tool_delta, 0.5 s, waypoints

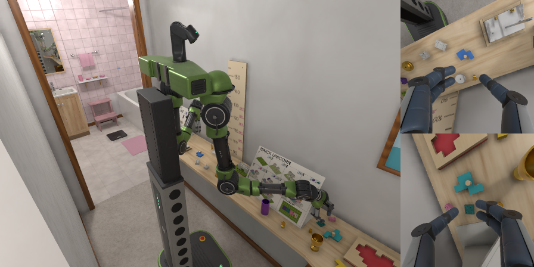R 580 934 801, 36 93 -9, -89 31 -35, 31, tips 0 -25 146, 12 23 147, -12 24 146. L -63 800 1563, 0 100 0, -17 0 99, 44, tips 0 31 146, 12 -30 147, -12 -30 147. Base. Camera 1893, -2 47 88, 100 5 0

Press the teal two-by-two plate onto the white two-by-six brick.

R469483530465472495501t500500500i500501500m500500500 L500500500500500500499t500500500i500500500m500501500 B500500500
